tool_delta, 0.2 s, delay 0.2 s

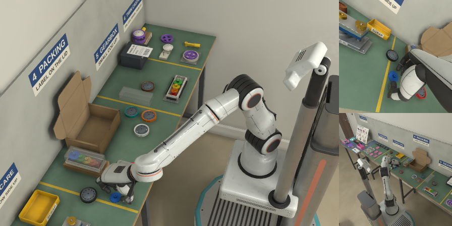R -219 1374 880, -5 100 1, -87 -5 49, 26, tips 24 33 155, 24 100 157, 9 62 105, -14 57 94, -31 56 84. Base. Camera 1380, -1 72 69, 100 1 0

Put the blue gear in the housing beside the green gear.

R500499510500500500499t500500500i500500500m500500500r500500500l501500499 B500500500
